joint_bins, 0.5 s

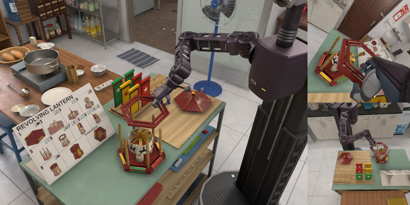R joints 65 61 -77 125 39 -76 66, 476 -206 235, 1 -8 -100, 100 -1 1, 15, tips 14 20 91, 14 58 92, 5 38 52, -9 36 47, -18 35 43. Torso joints 780. Base. Camera 894 700 1049, -30 -72 -62, -92 39 0

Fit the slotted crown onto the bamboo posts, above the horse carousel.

164 88 82 90 127 137 149 0 128 128 128 128 128 128 128 128 128 128 128 128 128 128 128 128 128 128 128
